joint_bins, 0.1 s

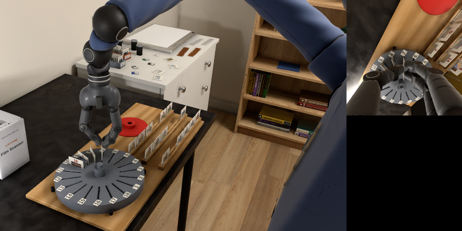R joints 122 9 -116 101 -60 30 -37, 692 115 102, -7 5 -100, -76 -65 2, 0, tips 0 -11 176, 15 8 178, -15 9 178. Torso joints 460. Camera 64 755 700, 45 -74 -50, -83 -55 7

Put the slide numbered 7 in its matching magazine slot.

128 128 128 128 128 128 128 0 128 128 128 128 128 128 128 128 128 128
